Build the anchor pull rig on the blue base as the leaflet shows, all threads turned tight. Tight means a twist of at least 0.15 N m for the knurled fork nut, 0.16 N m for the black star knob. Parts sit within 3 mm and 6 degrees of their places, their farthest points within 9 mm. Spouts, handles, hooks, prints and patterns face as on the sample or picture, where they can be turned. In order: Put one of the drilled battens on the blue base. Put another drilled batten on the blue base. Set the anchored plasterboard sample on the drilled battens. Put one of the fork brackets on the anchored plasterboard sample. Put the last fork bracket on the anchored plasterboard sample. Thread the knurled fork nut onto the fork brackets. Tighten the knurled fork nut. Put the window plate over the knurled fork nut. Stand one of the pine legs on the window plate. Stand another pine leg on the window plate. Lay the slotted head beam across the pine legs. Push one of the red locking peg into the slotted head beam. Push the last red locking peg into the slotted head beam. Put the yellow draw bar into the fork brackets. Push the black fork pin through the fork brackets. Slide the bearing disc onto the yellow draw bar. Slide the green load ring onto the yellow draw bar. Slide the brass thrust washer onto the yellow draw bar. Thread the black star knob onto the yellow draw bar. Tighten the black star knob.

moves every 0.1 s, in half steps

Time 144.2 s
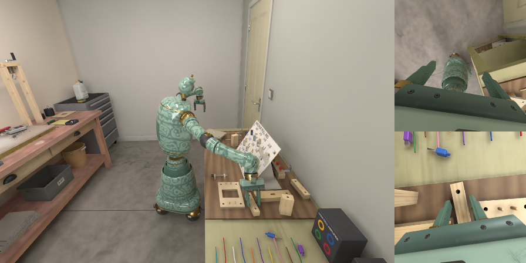C523 R561680424503590457400499491043e507623498 L499649724500600500581500441110e445618766

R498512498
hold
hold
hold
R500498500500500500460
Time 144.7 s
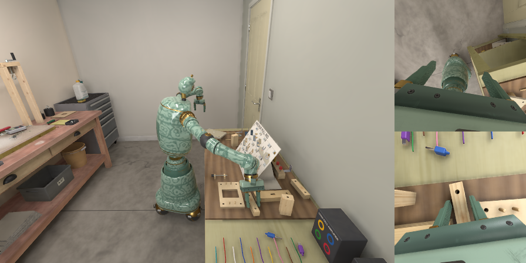C523 R561681424503590456400499491043e508623499 L499649724500600500581500441110e445618766

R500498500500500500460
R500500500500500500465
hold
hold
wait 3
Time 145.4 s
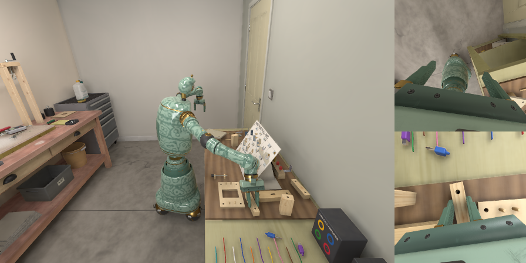C523 R561681424503590456400499491029e508624499 L499649724500600500581500441110e445618766

R501482504
R503462508502498500500
R512442522505494503500
R523430541507490505500
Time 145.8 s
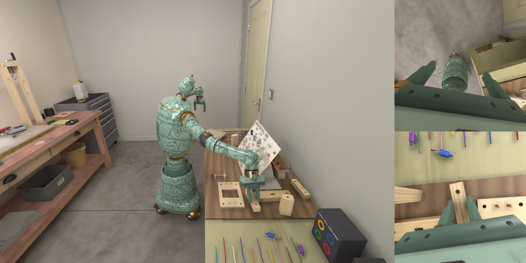C523 R562673427503591458401498488029e506621498 L499649724500600500581500441110e445618766

R526422548507492505500
R526420548507494503500
R523432543506496501500
R520448533
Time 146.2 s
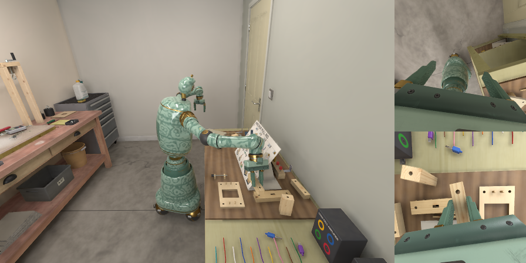C523 R568658436503592462401496483029e508618498 L499649724500600500581500441110e445618766

R517456530502498500500
R515458530502498500500
R517456532502498498500
R518454536504500497500
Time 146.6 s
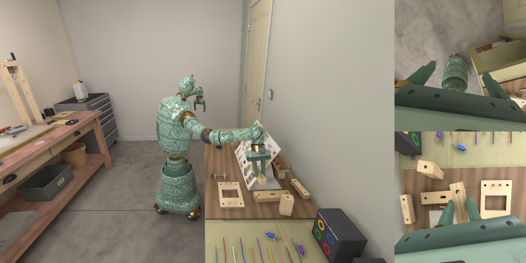C523 R572647443504593463402497482029e509615499 L499649724500600500581500441110e445618766

R521450539504500497500
R524438551503500495500
R528428560503500493500
R529426568503500493500
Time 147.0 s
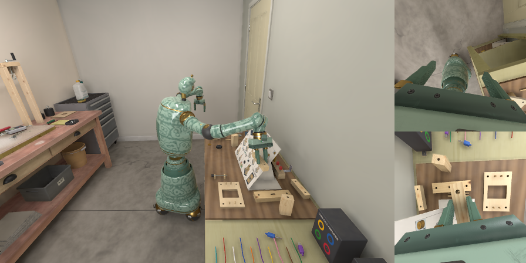C523 R578633454508593465402501482029e511608501 L499649724500600500581500441110e445618766

R528428572503500493500
R527432577503502493500
R527438581505502495500
R528444585505500495500
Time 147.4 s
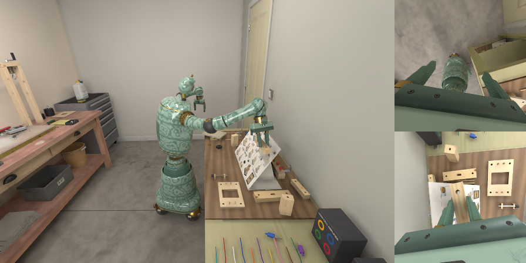C523 R584618471512594467402506483029e514600504 L499649724500600500581500441110e445618766

R529450589503500493500e513464518
R531458592503500493500e511466520
R533466594505500493500e520464525
R541478593505500493500e527468530
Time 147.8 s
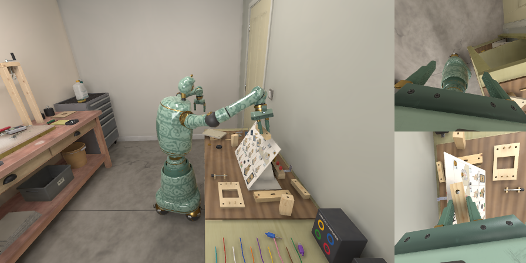C523 R591609492516594469402512484029e518592509 L499649724500600500581500441110e445617766

R547486592505500493500
R549494591505498493500
R550500593505496493500
R550508593503492495500e534492537
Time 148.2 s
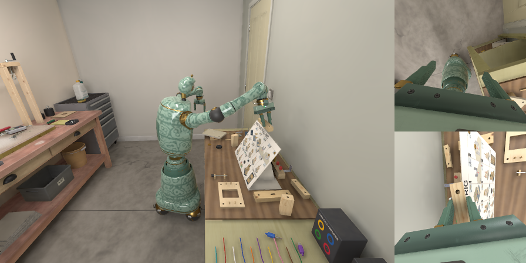C523 R601607512521594472403517483029e526588516 L499649724500600500581500441110e445617766

R547516592502486498500e534494537
R545522590500482498500
R545528588500480498500
R543534588498478498500
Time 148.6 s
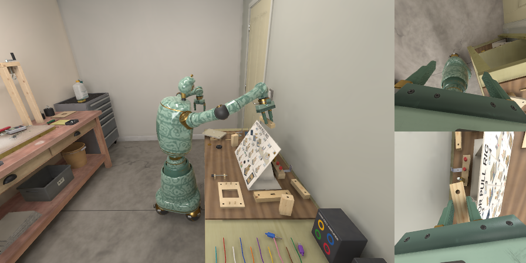C523 R612612533525593475406517471029e534588525 L499649724500600500581500441110e445617766

R540540587498476498500
R536544585498474498500
R532548584496472499500
R530552584496472499500
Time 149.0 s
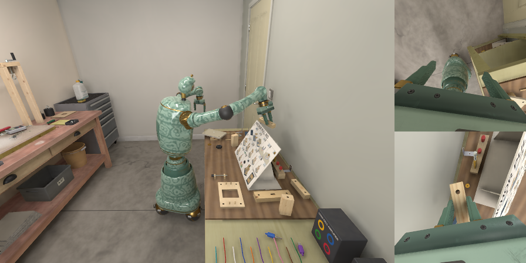C523 R619621550529593477412517456029e541592533 L499649724500600500581500441110e445617766

R528552585496472499500
R522552584494470499500
R518554584492468499500
R512556583492464499500
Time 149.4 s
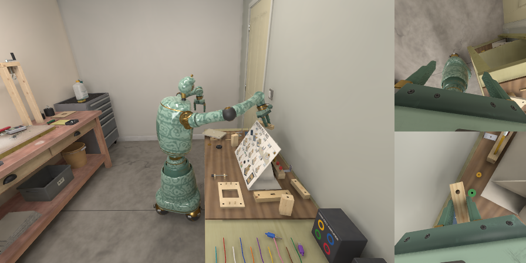C523 R625635571535592480426513434029e547598541 L499649724500600500581500441110e445617766

R503560583492460499500
R494562578490454502500
R488564573486450502500
R478562564486444500500
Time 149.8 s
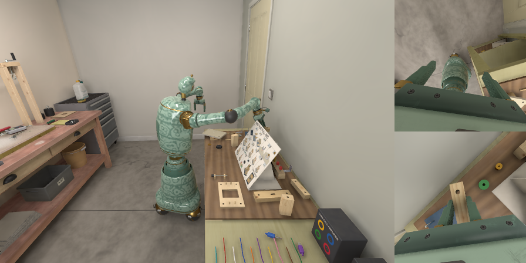C523 R624649589540590485453506412029e550604546 L499649724500600500581500441110e445617766

R470560553488444500500
R475550532492460501500
R486536516496478501500
R493518507498490500500
